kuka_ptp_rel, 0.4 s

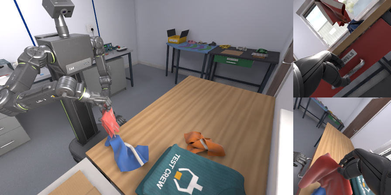R joints 50 52 -43 101 86 -63 -23, 543 -187 1002, 10 15 -98, 53 83 17, 0, tips 14 38 102, 18 50 105, 3 48 104, -11 44 102, -23 46 92. L joints 5 2 -53 69 -90 -42 107, 474 -43 704, 67 -9 -74, -73 10 -67, 34, tips 13 -16 105, 17 -62 105, 4 -63 105, -10 -63 102, -23 -65 92. Torso joints 740. Base. Camera 1015 -538 1412, -46 71 -54, 85 53 -3

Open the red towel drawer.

L: PTP_REL {A1 4.06, A2 -2.34, A3 -1.59, A4 -9.14, A5 -2.89, A6 -0.64, A7 7.17}
L: GRIP(34.3)
